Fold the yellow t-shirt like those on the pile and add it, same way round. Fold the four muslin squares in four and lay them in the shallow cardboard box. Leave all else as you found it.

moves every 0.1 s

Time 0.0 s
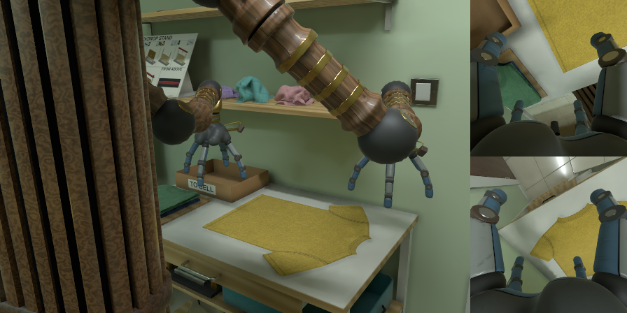C515 R611608537500600500407500536195t500390679i609500679m500609679r391500679e570542441 L476607591500600500593500464195t500610679i610500679m500390679r390500679e459541488

R499499499 L499499499
Ri503500499r497500499
Ri513500494r487500494
Ri523500489r477500489
Ri526500486r474500486
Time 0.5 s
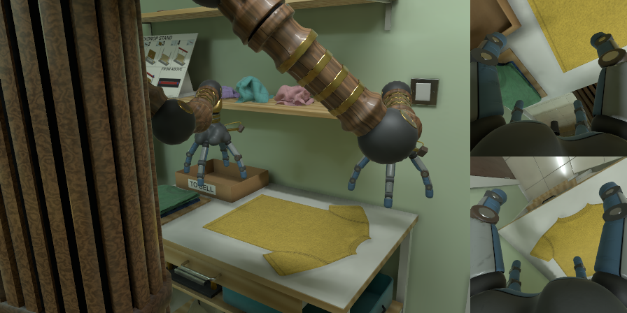C515 R611608537500600500407500536195t500390679i627500671m500609679r373500671e570542441 L476606591500600500593500464195t500610679i610500679m500390679r390500679e459541488

Ri521500486r479500486
Ri514500489r486500489
Ri505500495r495500495
Ri506500494r494500494
Li499500500m500501500r501500500
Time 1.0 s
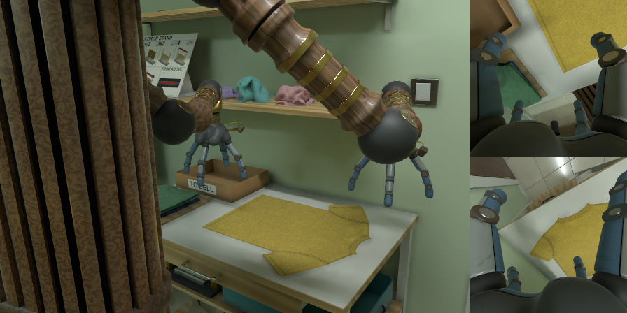C515 R611608537500600500407500536195t500390679i640500663m500609679r360500663e570542441 L476606591500600500593500464195t500610679i610500679m500390679r390500679e459541488

R496499498t500503501i505500495m500496501r495500495 L498500499500502500500t500497501i496500502m500504502r504500502
R494500494500501500500t500506502i502500498m500491503r498500498 L498501498500505500500t500493502i490500503m500510503r510500503
R491501490t500502500i506500495m500499500r494500495 L499501496500508500500t500498500i499500500m500501500r501500500
R487502487500502500500t500506501i505500496m500492502r495500496 L500501494500511499500t500495501i491500502m500509502r509500502
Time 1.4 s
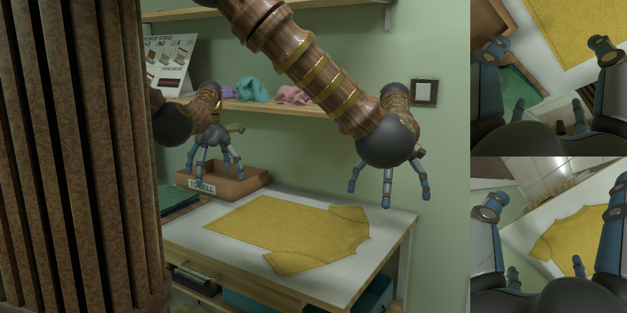C515 R609608534500600500407500537190t500394680i641500662m500605680r359500662e568544438 L476607590500600500589500455190t500605680i604500681m500396681r396500681e458542487

R486502485t500499499i507500494m500502498r493500494 L500502493500513499500t500501499i503500498m500497498r497500498
R485502485500502500500t500502499m500499498 L499503493500514500500t500498499i500500498m500500498r500500498
R485503486500502500500t500502499i502500498m500500498r498500498 L499503494500514500500t500498499i501500498m500499498r499500498
R486503487500502500500t500504499m500497499 L499502494500513500500t500496499i498500499m500502499r502500499
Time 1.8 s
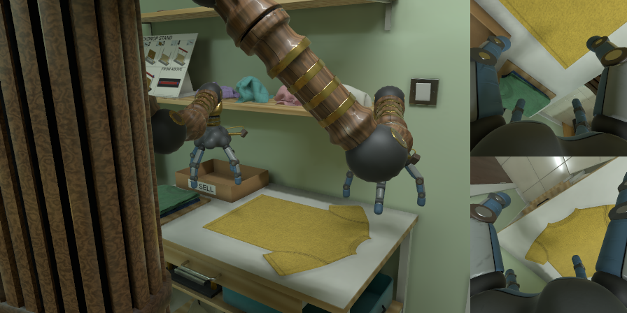C515 R603610527500600500409500541184t500398679i646500658m500602679r354500658e562548432 L477609587500600500578500437185t500602679i602500679m500398679r398500679e454546486

R485504487500503500500t500504500m500496500 L499503494500513500500t500496500i496500500m500504500r504500500
R485503487m500499500 L499503494500514499500i498500500m500502500r502500500
R484503487499502500500t500507501i497500502m500489502r503500502 L498503494500514499500t500493501i489500502m500511502r511500502
R484503487499502500500t500500499i500500499m500497500r500500499 L499502494500513500500t500499500i498500500m500502500r502500500
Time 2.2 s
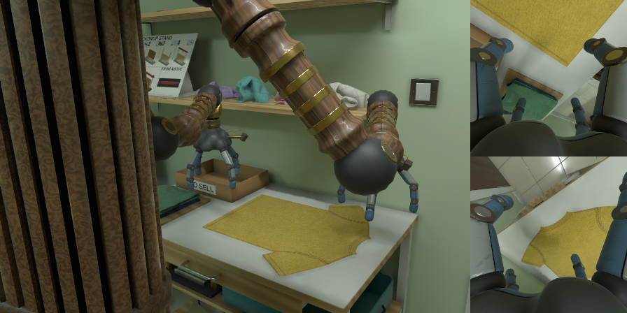C515 R596612521501600500410500544171t500404680i644500659m500595680r356500659e556552426 L477610585500600500562500422172t500596680i595500680m500405680r405500680e449550484

R485503488500502500500t500502499i501500499m500497499r499500499 L499502494500513500500t500498499i497500499m500503499r503500499
R485503489500502501500t500501500m500498499e494501489 L499503494500513500500t500499500i499500499m500501499r501500499
R485503489500502501500t500504500m500496499e502494486 L499503495500513500500t500497499i497500499m500503499r503500499
R485502489500502500500t500504500m500495500e506490483 L499503495500513499500t500496500i496500500m500504500r504500500
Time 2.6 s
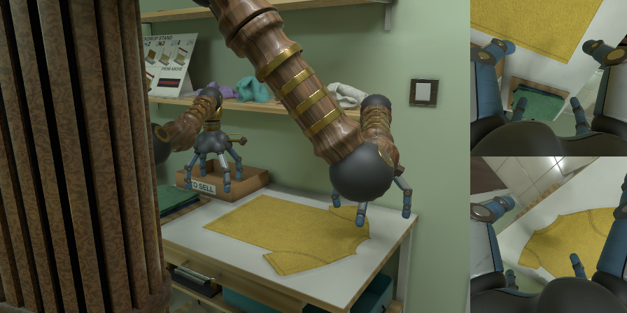C515 R590614516500600501412500547165t500406679i646500657m500591679r354500657e552553420 L477612582500600501545501411167t500594679i593500679m500407679r407500679e445553483

R485503489499502500500t500504500m500495500e507488483 L499503495499513499500t500496500i495500500m500504500r505500500
R485503489500502501500t500504500m500496500e508487484 L498503495500513500500t500496500i495500500m500505500r505500500
R485503490500503501500m500495500e509487485 L499503495500513500500i495500500m500505500r505500500
R484503491500503500500t500503500m500496500e509487486 L499503495500512500500t500497500i495500500m500505500r505500500
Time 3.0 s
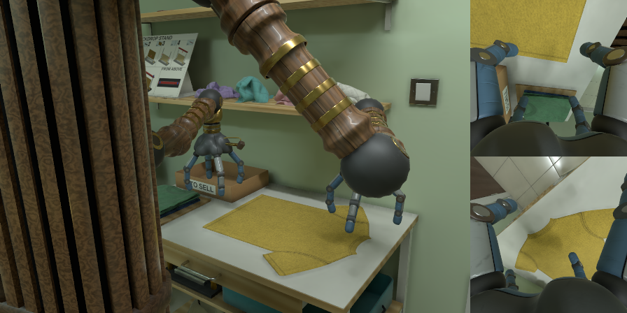C515 R584616512501600500414501551155t500411679i646500657m500586679r354500657e555548412 L477613580500600500526500403157t500589679i587500679m500413679r413500679e440557483

R484502491500503500500t500503500m500495500e511484487 L498503495500511500500t500493500i495500500m500505500r505500500
R483502492500502501500t500504500m500496500e514481488 L499503495500510499500t500496500i495500500m500505500r505500500
R482503492500502501500t500509500m500495500e514482489 L499503496500510499500t500493500i495500500m500505500r505500500
R481503493500503501500t500506500i497500503m500489500r503500503e512484491 L499503495500511500500t500498500i495500500m500505500r505500500
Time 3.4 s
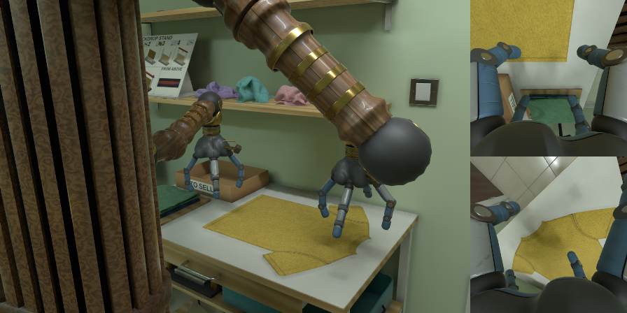C515 R577617508501600500416500554142t500418679i646500657m500580679r354500657e560540406 L477615578500600501509500400144t500582679i581500679m500419679r419500679e436559483

R481503494500503500500t500512500i493500506m500479499r507500506e510486493 L499502495500511500500t500498500i495500500m500505500r505500500
R480503494500502500500t500501500i501500500m500497500r499500500e508488494 L498503495500511500500t500498500i495500500m500505500r505500500
R479503495500502501500t500499500m500502500e506491495 L498503495499511500500t500497500i495500500m500505500r505500500
R479502495500503501500t500499500e504493497 L499503495499510500500t500495500i496500500m500505500r504500500
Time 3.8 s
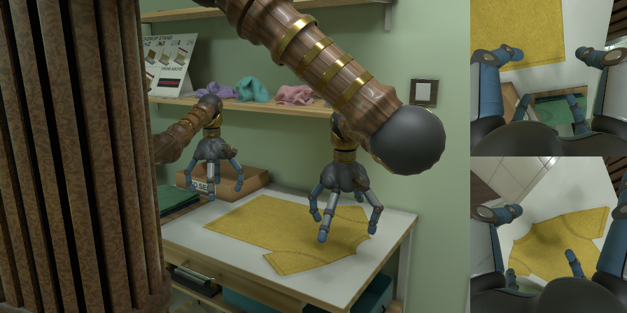C515 R568619506500600500418500558131t500421679i645500658m500572679r355500658e563535403 L477616576500600500492500400135t500580679i575500679m500424679r425500679e432562483

R480502496500503500500t500503500m500499500e506492498 L498503496500510500500t500496500i495500500m500505500r505500500
R480503497500502500500t500505500e510489500 L499503496500511499500t500496500i496500500m500504500r504500500
R479503496500502501500t500505500m500496500e513487501 L499503496500511499500t500496500i495500500m500505500r505500500
R479503497500503501500t500505500m500496500e513487503 L498504496500511500500t500494500i496500500m500504500r504500500
